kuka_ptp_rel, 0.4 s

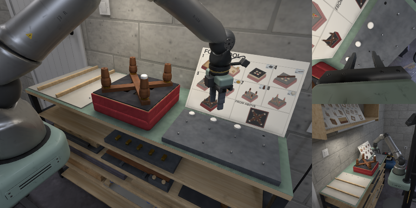R joints 36 45 -6 79 4 49 6, 528 -420 129, 8 -10 -99, -76 -65 0, 48. Torso joints 511. Base. Camera -91 -503 457, 75 42 -51, 50 -87 2

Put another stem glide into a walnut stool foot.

PTP_REL {A1 5.11, A2 17.07, A3 1.55, A4 -28.23, A5 0.14, A6 15.10, A7 -5.91}
